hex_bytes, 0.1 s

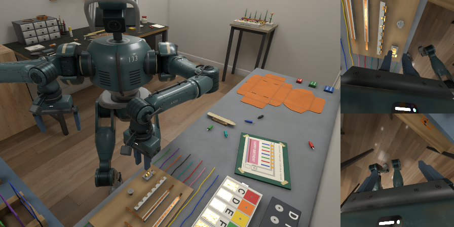R -375 503 621, 0 100 0, -99 0 -14, 110. L -74 551 505, -1 100 1, -81 -1 58, 28. Base. Camera 635, 2 57 82, 100 -3 0

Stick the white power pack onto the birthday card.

80080080080080080000080A80780A800800800BFA800800800
